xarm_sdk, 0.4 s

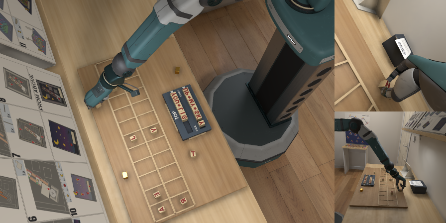R 761 -45 42, 6 -23 -97, 97 23 1, 8, tips 15 31 124, 15 62 125, 7 44 70. Base. Camera 753 526 1206, -17 -35 -92, -92 38 2
arm.set_servo_cartesian([761.3, -44.9, 42.1, 179.7, 13.6, 103.3])
arm.set_gripper_position(68)
arm.move_thumb(14.8, 30.6, 124.0)
arm.move_index(15.3, 62.4, 125.2)
arm.move_middle(6.5, 43.9, 70.5)
base.move(0.0, 0.0, 0.0)

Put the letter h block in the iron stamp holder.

arm.set_servo_cartesian([761.0, -44.5, 40.6, 179.9, 0.9, 86.2])
arm.set_gripper_position(0)
arm.move_thumb(15.1, 33.1, 123.4)
arm.move_index(15.2, 60.4, 124.6)
arm.move_middle(6.5, 43.8, 70.6)
base.move(0.1, 0.0, 0.0)
